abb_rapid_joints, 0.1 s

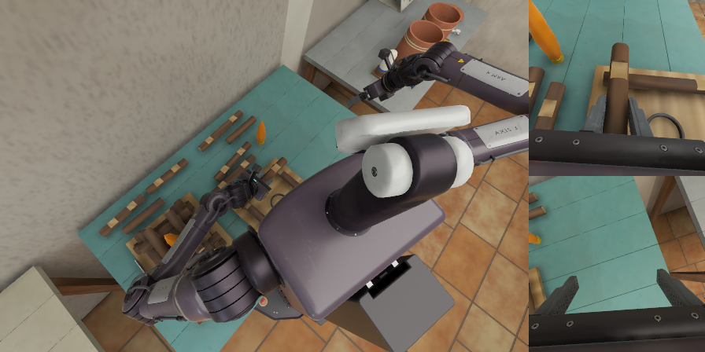R joints 51 124 -62 125 -47 11 -77, 360 -482 266, 43 5 -90, 3 -100 -4, 110. L joints 17 44 -61 121 -33 -27 -140, 325 -52 93, 20 -72 -66, -96 -27 0, 29. Torso joints 791. Base. Camera 52 187 964, 30 -25 -92, -54 -84 5
T_ROB_R: MoveAbsJ [50.7,124.0,-61.6,125.4,-46.9,11.3,-76.8], vmax, fine, tool0;
T_ROB_R: g_MoveTo 110.0;
T_ROB_L: MoveAbsJ [17.4,43.9,-60.7,121.2,-33.3,-26.7,-140.4], vmax, fine, tool0;
T_ROB_L: g_MoveTo 29.0;
Set_torso [790.9];
Set_base [0.0,0.0,0.0];

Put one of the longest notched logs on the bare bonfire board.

T_ROB_L: MoveAbsJ [17.0,43.5,-61.2,121.6,-32.8,-27.5,-140.7], vmax, fine, tool0;
T_ROB_L: g_MoveTo 0.0;
Set_base [-0.1,0.0,0.0];
